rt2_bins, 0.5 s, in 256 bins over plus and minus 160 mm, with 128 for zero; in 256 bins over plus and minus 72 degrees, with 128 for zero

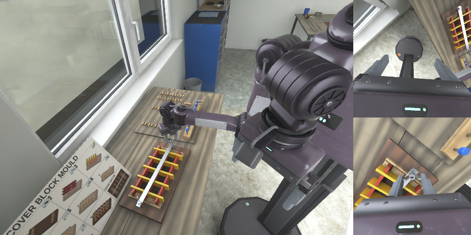R 296 -540 103, 0 0 -100, -98 18 0, 41. L 375 -24 520, 0 0 -100, 0 -100 0, 110. Base. Camera 602 56 854, -38 -64 -66, -84 55 -5

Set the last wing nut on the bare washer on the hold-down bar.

0 128 128 124 128 128 128 184 128 128 128 128 128 128 0 128 128 128
